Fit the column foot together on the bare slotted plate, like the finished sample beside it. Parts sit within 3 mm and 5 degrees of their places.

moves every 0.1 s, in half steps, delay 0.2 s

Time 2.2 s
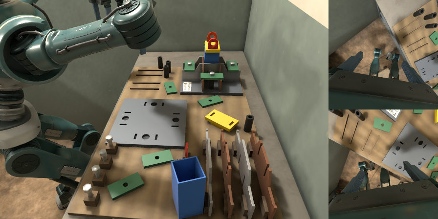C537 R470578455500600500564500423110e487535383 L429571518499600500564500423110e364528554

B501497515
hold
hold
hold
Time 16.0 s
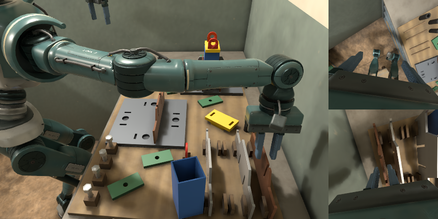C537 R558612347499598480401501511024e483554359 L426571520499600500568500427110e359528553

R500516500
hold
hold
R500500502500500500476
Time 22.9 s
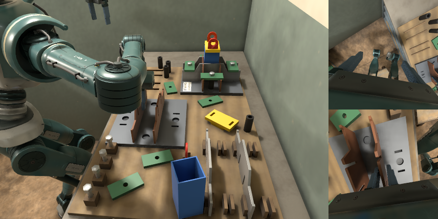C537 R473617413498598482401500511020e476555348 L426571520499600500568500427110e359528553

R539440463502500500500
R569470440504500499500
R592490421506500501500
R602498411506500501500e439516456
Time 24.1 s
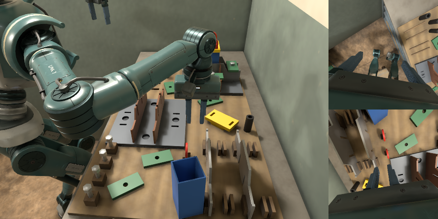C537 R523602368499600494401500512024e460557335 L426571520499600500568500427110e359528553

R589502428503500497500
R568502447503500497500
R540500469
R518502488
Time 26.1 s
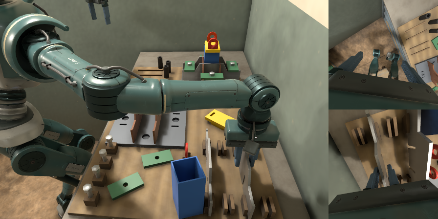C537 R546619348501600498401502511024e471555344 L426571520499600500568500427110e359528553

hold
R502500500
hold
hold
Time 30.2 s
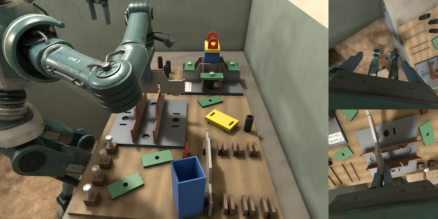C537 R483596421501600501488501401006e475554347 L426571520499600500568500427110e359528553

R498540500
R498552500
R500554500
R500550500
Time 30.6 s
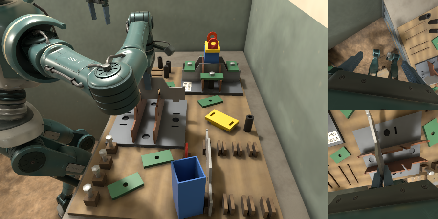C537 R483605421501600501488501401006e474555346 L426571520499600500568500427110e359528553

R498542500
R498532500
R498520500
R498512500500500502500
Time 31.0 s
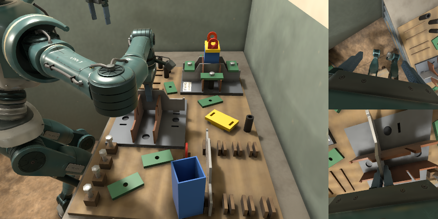C537 R483615421501600500488501401006e474555346 L426571520499600500568500427110e359528553

R498506500
R500502500
hold
hold
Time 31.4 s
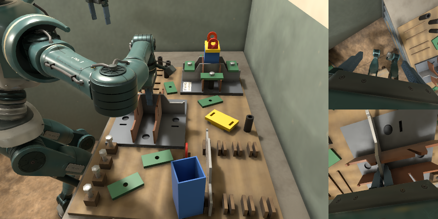C537 R483618421501600501488501401006e474556346 L426571520499600500568500427110e359528553

R500496500
hold
hold
hold
R500500500500500500514
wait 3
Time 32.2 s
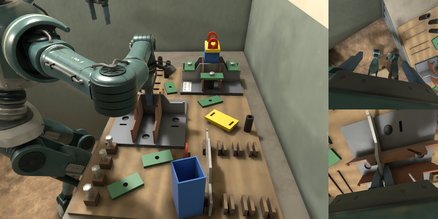C537 R483617421501600501488501401017e474556346 L426571520499600500568500427110e359528553

hold
hold
hold
hold
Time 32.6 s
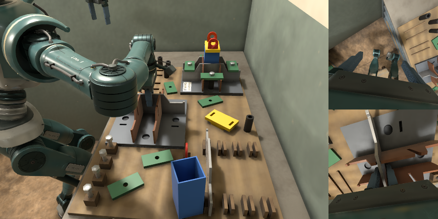C537 R483617421501600501489501401020e474556346 L426571520499600500568500427110e359528553

R500498500
R500484500
R500466498
R503438493500504500500
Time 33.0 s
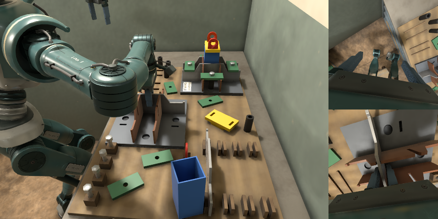C537 R483617421501600501489501401020e474555346 L426571520499600500568500427110e359528553

R510422481500510500504
R526440451498530500500
R547472423498550500500
R560492399500566500500
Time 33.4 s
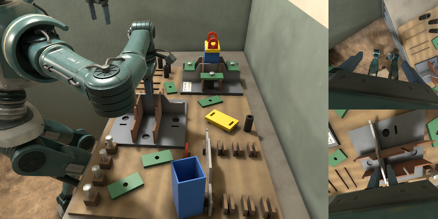C537 R484604418501600501483501402024e470555342 L426571520499600500568500427110e359528553

R568498387500574500500e432506449
R571500383500576500500e438506460
R573500382498576498500e451504472
R571500381498578498500e463500479
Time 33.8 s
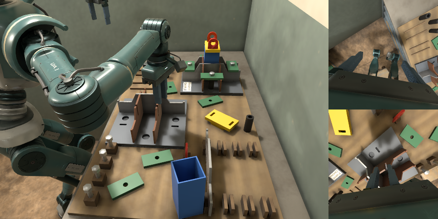C537 R496602399501600500443500418024e459555334 L426571520499600500568500427110e359528553

R571500383500578498500e477500489
R573500382500576498500e491500496
R570500387500574500500e504500501
R558502408498562500500e511498504
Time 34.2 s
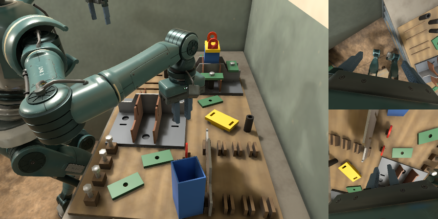C537 R513602370501600500405501468024e450556329 L426571520499600500568500427110e359528553

R545502433498546498500e513498505
R527500464498526498500e509498504
R511502485e504500501
R504512499e500500498
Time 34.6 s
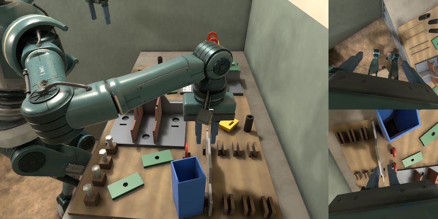C537 R523602353500600499400500507024e452555330 L426571520499600500568500427110e359528553

R502520502500500498500e497502497
R500514500e498502498
hold
R500500500
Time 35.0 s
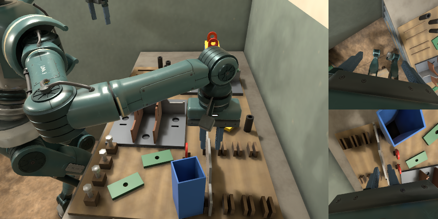C537 R524605351501600499401501511024e452556330 L426571520499600500568500427110e359528553

hold
R500502500
R500512500
R500528500
R500548500
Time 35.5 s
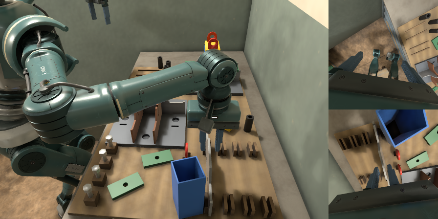C537 R524606351501600499401501511024e452556330 L426571520499600500568500427110e359528553

R500560500
R500552502
R500536502
R498518500
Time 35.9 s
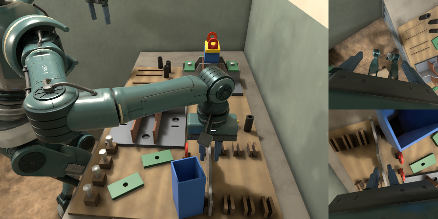C537 R524617351501600498401501511024e452555330 L426571520499600500568500427110e359528553

hold
hold
R502498500500500500476
R502500500
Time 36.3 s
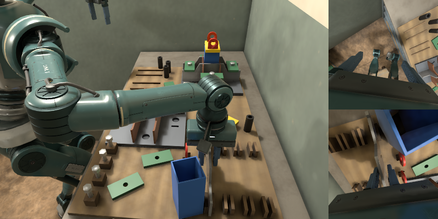C537 R524619351501600498401501511024e452555330 L426571520499600500568500427110e359528553

hold
hold
hold
hold
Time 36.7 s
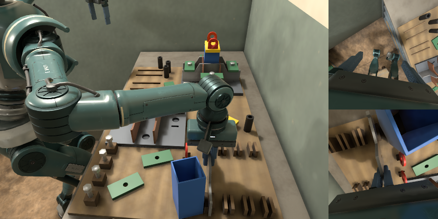C537 R524619351501600498401501511006e452555330 L426571520499600500568500427110e359528553

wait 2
R500484500
R500464500e498506498 Le500500502
R499426504500498500500e498506498
R497392513500494500500e502500500
R490382541500476500500e511496504
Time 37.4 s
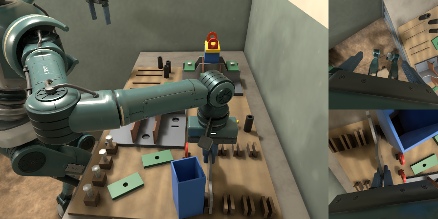C537 R524612351501600498401501511006e452556330 L426571519499600500568501427110e359528553

R481390574502456500500e521498510
R466420601500434500500e525498513
R453452614500422500500e523500513
R439476615500416500500
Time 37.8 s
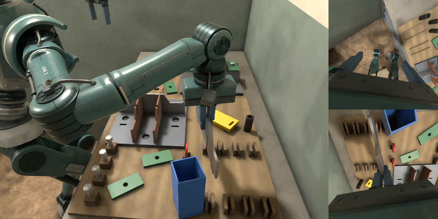C537 R520591365501600499402501481006e455555332 L426571520499600500568500427110e359528553

R429488607500416502500
R414496598500414502500
R404498588500414502500
R395496575500418500500e504504501
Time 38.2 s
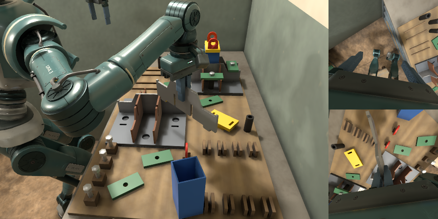C537 R506588388501600499432500427006e458555334 L426571520499600500568501427110e359528553

R393496564500424502500e507506503
R413496545500440502500e507504505
R441498529500460502500e504500501
R470504514502480502500e500500500
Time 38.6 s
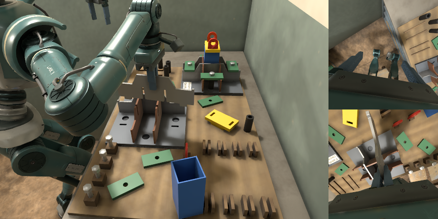C537 R487588401501600499476500403006e459555334 L426571520499600500568500427110e359529553

R489512506e495502495
R498522500e492502493
R498526500e495500495
R500518500e495500495
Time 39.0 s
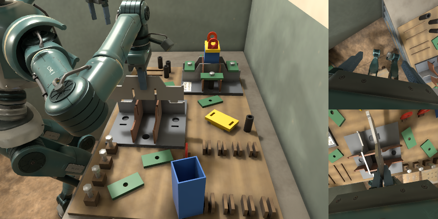C537 R481592403501600501489501401006e459556334 L426571520499600500568500427110e359529553

Re497500497
R500498500
hold
hold
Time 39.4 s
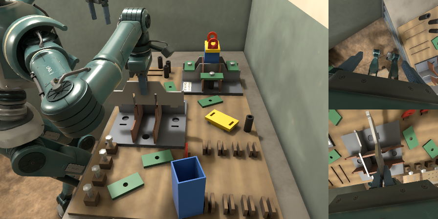C537 R481595403501600501489501401006e458556333 L426571520499600500568500427110e359529553

hold
R500498502
R500504502
R498514500
R498526500
R500540500
R500550500
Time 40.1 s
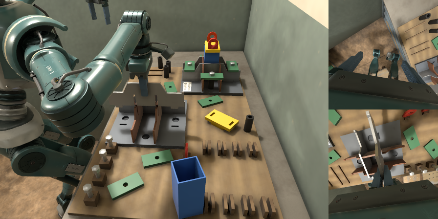C537 R481597404501600501489501401006e458555333 L426571520499600500568500427110e359529553

R498552498
R498550500
R498542500
R498534500e502504502 Le500500502
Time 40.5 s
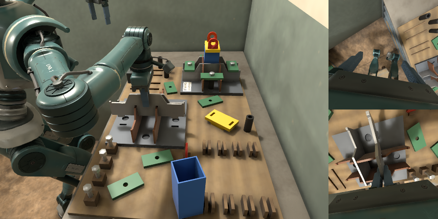C537 R481608404501600500489501401006e456554332 L426571520499600500568500427110e359529553

R498520500
R500510500
R500506500
R498502500
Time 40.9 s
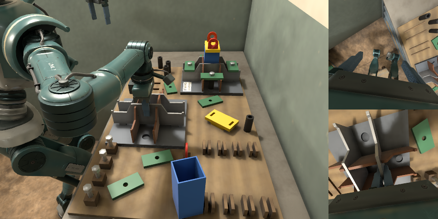C537 R481617403501600500489501401006e456554332 L426571520499600500568500427110e359529553

hold
hold
R500496500
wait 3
R500500500500500500514
hold
hold
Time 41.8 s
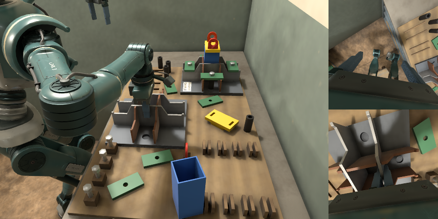C537 R481618403501600500489500401006e457554332 L426571520499600500568500427110e359529553

hold
hold
hold
R500484500
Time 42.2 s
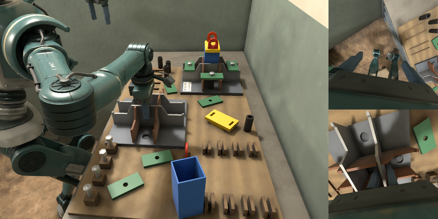C537 R481618403501600500489500401020e457554333 L426571520499600500568500427110e359529553

R504464499500500500524
R524436497500504500500
R550420494500510500500
R586438492500516500500
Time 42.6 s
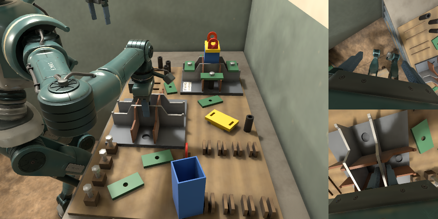C537 R482612403501600500488500401026e457555332 L426571520499600500568500427110e359529553

R620468489500520500500
R638488487498524500500
R642498486498526500500
R643500488500526498500
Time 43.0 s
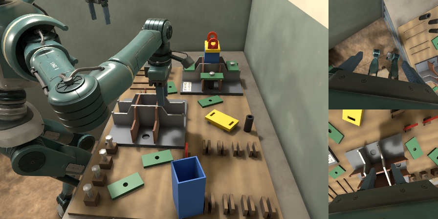C537 R503601401501600500476500403044e465554338 L426571520499600500568500427110e359529553

R642502486500526498500
R640502487500526498500
R636502487500524498500
R622502488499522496500e554492581 Le500500500
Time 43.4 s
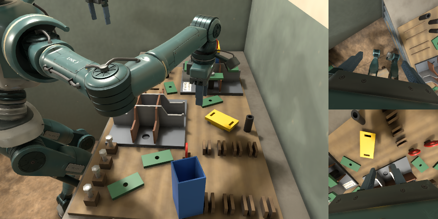C537 R533601398500600500458500409044e478555351 L426571520499600500568500427110e359529553

R607502492499518496500
R590500491499516496500
R566504494498512498500
R542514495498508498500
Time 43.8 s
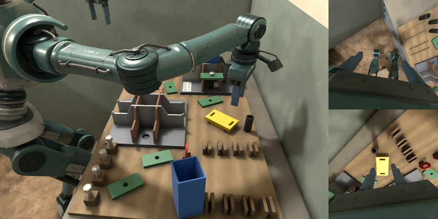C537 R555601396501600500446500416044e486553364 L426571520499600500568500427110e359529553

R520540498
R508558498
R502554500
R500538500
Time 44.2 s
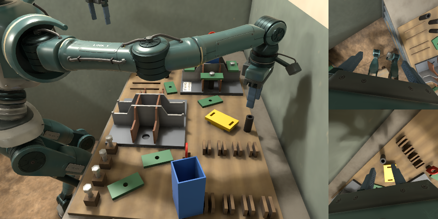C537 R564606394501600499441499420044e491555376 L426571520499600500568500427110e359529553

R500518498
hold
hold
R500508500
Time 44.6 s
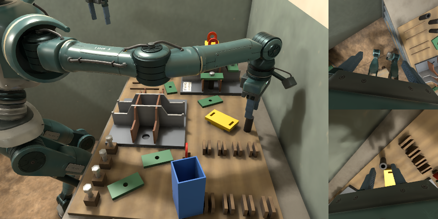C537 R564613394501600499441500419044e491557376 L426571520499600500568500427110e359529553

R500520500
R500536500
R502546500
R500540500
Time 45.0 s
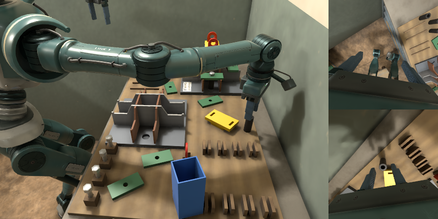C537 R564615394501600498441499419044e491558376 L426571520499600500568500427110e359529553

R500526500500500500460
R500510500502500498460
R500504500502500500460
R500500500500500500500
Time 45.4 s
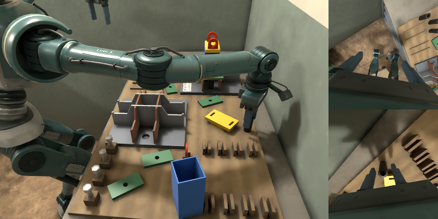C537 R564623394501600499441500419036e491561376 L426571520499600500568500427110e359529553

hold
hold
hold
hold
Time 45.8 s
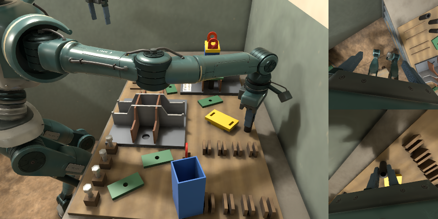C537 R564623394502600499441500419022e491561376 L426571520499600500568500427110e359529553

hold
R498484500
R492462500500498500500
R469428496500492500500
R441404494500486500500
R412404492500480500500
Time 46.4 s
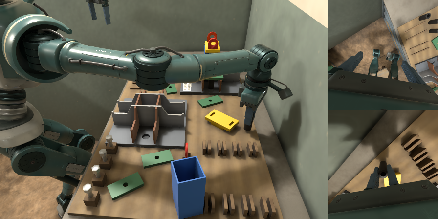C537 R564620394502600499441500419022e491560374 L426571520499600500568500427110e359529553

R394416490500476500500
R381440488500472502500
R369468489500470502500
R363490490498468502500
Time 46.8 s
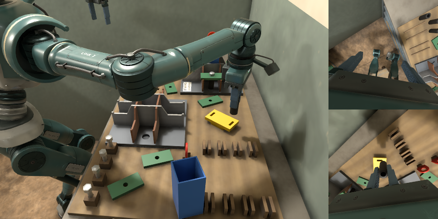C537 R544599393503600499455501411022e478554351 L426571520499600500568500427110e359529553

R361498489498468502500
R361500489501466504500e424504439
R359500491501466504500e421508445
R363502490500468502500e420508452
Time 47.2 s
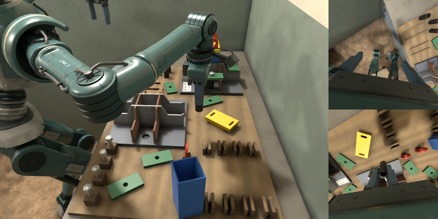C537 R515597391502600499477500403022e461554335 L426571520499600500568500427110e359529553

R367502491498470502500e418510458
R390516493498474502500e430508470
R425540495500482502500e445508481
R459568499501490504500
